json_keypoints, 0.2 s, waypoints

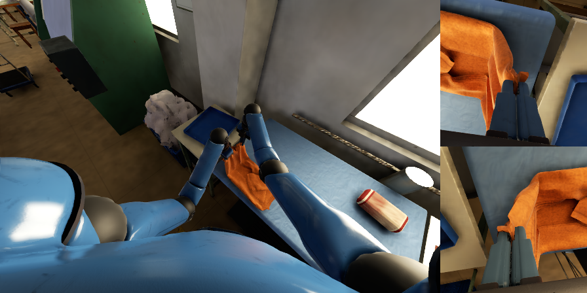R 633 -28 984, -11 7 -99, -57 -82 1, 6. L 519 58 984, 17 -12 -98, 57 82 0, 5. Base. Head 10 55. Camera 101 13 1682, 56 10 -82, 18 -98 0
{"right": {"points": [646.7, -36.7, 1102.9, 640.5, -17.6, 983.9, 625.9, -38.6, 984.0]}, "left": {"points": [498.0, 72.0, 1101.4, 525.8, 67.8, 984.1, 511.8, 47.6, 984.1]}, "base": [0.0, 0.0, 0.000], "head": [0.176, 0.961]}

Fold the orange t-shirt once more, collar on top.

{"right": {"points": [646.7, -36.7, 1103.0, 640.9, -17.0, 984.0, 625.5, -39.1, 984.1]}, "left": {"points": [498.1, 72.0, 1101.2, 524.5, 65.9, 983.9, 513.2, 49.5, 983.9]}, "base": [-8.0, -10.1, 0.000]}
